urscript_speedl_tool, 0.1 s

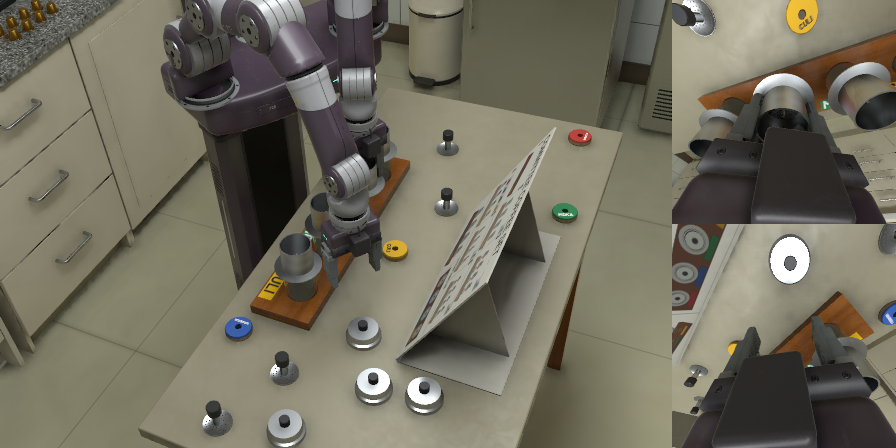R -39 1038 1011, 0 100 0, -90 0 -44, 75. L -15 1007 1244, 0 100 0, -81 0 -59, 60. Base. Camera 1137, -5 67 74, 100 7 0

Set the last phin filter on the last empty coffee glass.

speedl(in_tool([0.000, -0.005, 0.000, 0.00, 0.00, 0.00]), a=5) # right
rq_move(51) # right
speedl(in_tool([0.001, -0.005, 0.000, 0.00, 0.00, 0.00]), a=5) # left
rq_move(124) # left
set_base([0.000, 0.000, 0.00])
